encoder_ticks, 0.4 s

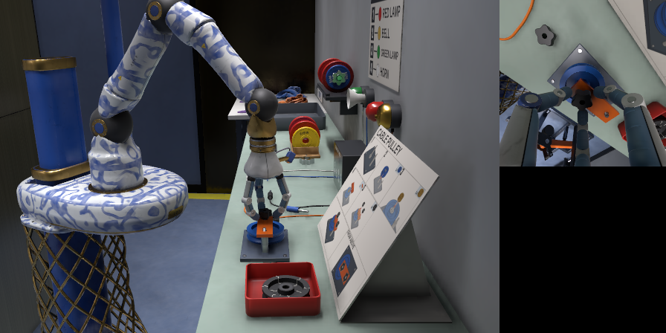R joints -11 29 -8 107 5 44 47, 505 34 932, 1 -1 -100, 68 -73 1, 38, tips 0 -27 146, 24 14 146, -23 14 147. Torso joints 554. Base. Camera 1038 -883 1345, -51 82 -27, 85 52 -3
1926,2379,1960,3268,2105,2545,2586,38,0,-27,146,24,14,146,-23,14,147,554,0,0,2048

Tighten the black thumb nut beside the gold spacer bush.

2038,2380,2100,3265,2007,2548,2074,38,0,-26,146,24,14,146,-23,13,146,554,0,0,2048
